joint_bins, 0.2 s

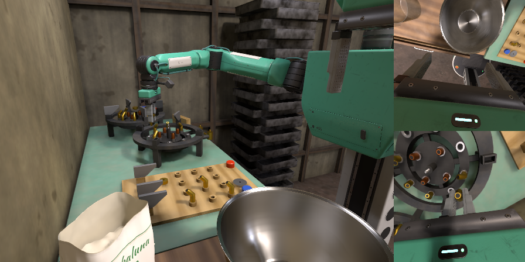R joints 109 57 -111 83 -79 86 -120, 644 -440 175, 1 0 -100, 59 81 0, 14. L joints 137 51 -112 105 122 -98 50, 507 277 377, 0 0 -100, 0 -100 0, 110. Torso joints 572. Base. Camera 828 445 420, -38 -87 -32, -92 40 0

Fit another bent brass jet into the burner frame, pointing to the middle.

125 131 130 122 126 128 89 0 128 128 128 128 128 128 128 255 128 128 128 128
